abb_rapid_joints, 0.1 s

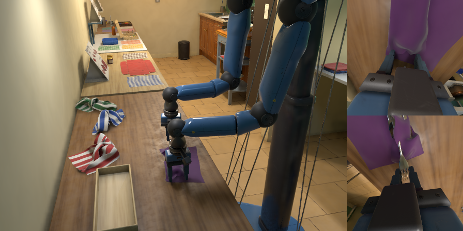R joints -12 -2 95 0 -93 -65, 415 -142 849, 0 0 -100, 98 -22 0, 24. L joints -15 4 82 0 -86 -76, 443 121 814, 0 0 -100, -100 1 0, 55. Torso joints 792. Base. Camera 647 1065 1540, -18 -89 -42, -98 21 -2
T_ROB_R: MoveAbsJ [-12.3,-2.2,95.2,0.1,-92.9,-65.1], vmax, fine, tool0;
T_ROB_R: g_MoveTo 23.9;
T_ROB_L: MoveAbsJ [-14.5,3.7,82.1,0.1,-85.8,-75.8], vmax, fine, tool0;
T_ROB_L: g_MoveTo 54.9;
Set_torso [792.3];
Set_base [0.0,0.0,0.0];

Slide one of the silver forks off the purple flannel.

T_ROB_R: MoveAbsJ [-12.3,-2.1,95.2,0.1,-92.9,-65.1], vmax, fine, tool0;
T_ROB_R: g_MoveTo 21.5;
T_ROB_L: MoveAbsJ [-14.5,4.0,81.5,0.1,-85.6,-75.8], vmax, fine, tool0;
Set_base [-0.1,0.0,0.0];
